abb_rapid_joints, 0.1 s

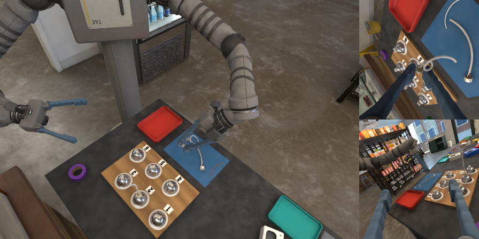R joints 20 54 -31 108 -57 51 -80, 497 -132 179, 24 97 -7, 94 -25 -25, 124. L joints 61 42 -57 70 136 -99 25, 612 205 102, -5 -67 -74, 41 66 -63, 16. Camera 1002 81 756, -61 16 -78, 21 98 4
T_ROB_R: MoveAbsJ [19.8,54.5,-31.2,107.8,-56.9,51.4,-79.6], vmax, fine, tool0;
T_ROB_R: g_MoveTo 124.0;
T_ROB_L: MoveAbsJ [61.3,41.8,-56.6,70.3,136.3,-98.5,25.2], vmax, fine, tool0;
T_ROB_L: g_MoveTo 15.5;

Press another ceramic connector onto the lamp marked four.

T_ROB_L: MoveAbsJ [63.1,43.9,-61.2,73.9,131.6,-86.8,54.3], vmax, fine, tool0;
T_ROB_L: g_MoveTo 0.0;
